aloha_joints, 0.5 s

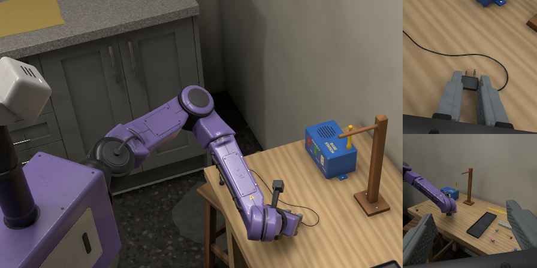R joints 153 81 37 135 11 -33 93, 398 -87 384, 20 98 -7, 95 -18 24, 94. L joints 56 82 93 116 -110 -118 -10, 396 524 21, 8 76 -64, 100 -10 0, 23. Torso joints 727. Camera 810 -578 1339, -39 65 -65, 89 45 -8
[0.971, 1.434, 1.631, 2.031, -1.917, -2.060, -0.179, 0.24, 2.663, 1.407, 0.649, 2.361, 0.196, -0.574, 1.627, 1.00, 0.727]

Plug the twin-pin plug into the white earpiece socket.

[1.015, 1.437, 1.626, 2.005, -1.822, -2.239, -0.373, 0.00, 2.662, 1.406, 0.649, 2.360, 0.197, -0.574, 1.626, 1.00, 0.727]
